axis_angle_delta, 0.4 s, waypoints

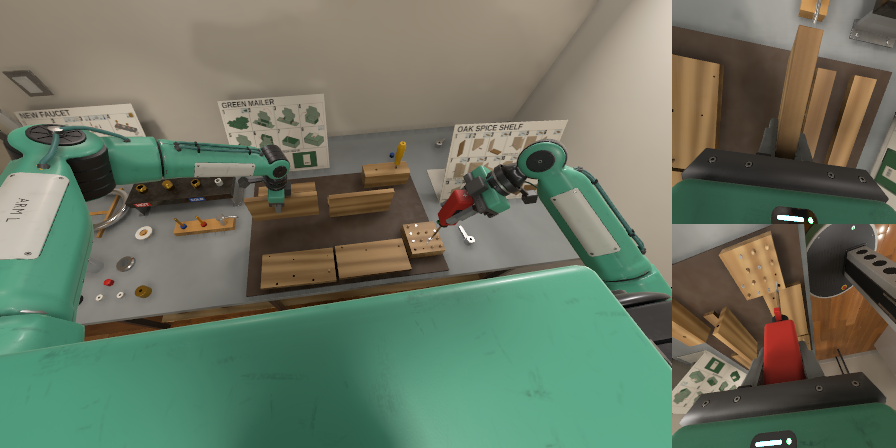R 414 -359 273, 6 50 -86, -99 13 0, 42. L 616 119 121, 2 15 -99, 100 -2 2, 18. Base. Head -9 58. Camera 125 -12 761, 52 -8 -85, -15 -99 0

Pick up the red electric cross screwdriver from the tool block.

right position: -0.1 0.0 0.1; rotation: -0.38 0.17 -0.91 0.9; gripper: 3.2
left position: -7.5 -2.2 2.8; rotation: -0.21 -0.68 0.70 25.2; gripper: 0.0
base: 0.0 0.0 0.0
